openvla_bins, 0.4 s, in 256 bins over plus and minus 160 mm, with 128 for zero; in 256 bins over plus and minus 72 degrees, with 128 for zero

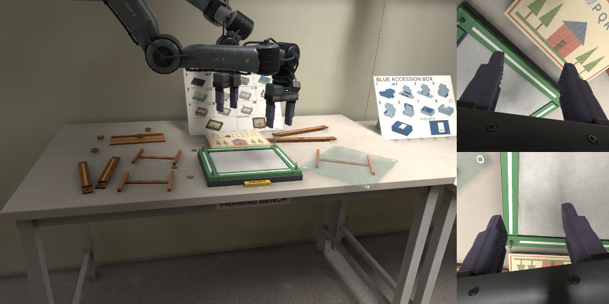R 161 -94 1122, -3 93 37, -90 14 -42, 60. L -5 -164 1271, -1 93 36, 68 -26 68, 60. Base. Camera 485, 3 -93 -37

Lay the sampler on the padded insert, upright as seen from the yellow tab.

172 128 103 129 90 113 163 112 124 120 129 118 126 162 128 128 128
